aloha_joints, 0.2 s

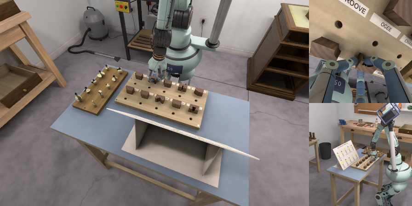R joints 0 7 142 -19 23 110, 266 -34 26, -2 -13 -99, -3 -99 13, 17, tips 0 -16 145, 15 9 145, -15 9 145. Torso joints 215. Base. Camera 845 191 612, -57 -23 -79, -36 93 -1
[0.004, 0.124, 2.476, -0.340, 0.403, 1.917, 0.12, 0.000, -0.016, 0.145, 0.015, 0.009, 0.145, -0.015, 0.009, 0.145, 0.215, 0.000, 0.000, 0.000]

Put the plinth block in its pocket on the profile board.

[0.003, 0.124, 2.477, -0.343, 0.401, 1.921, 0.12, 0.000, -0.017, 0.145, 0.016, 0.009, 0.145, -0.016, 0.009, 0.145, 0.215, 0.000, 0.000, 0.000]
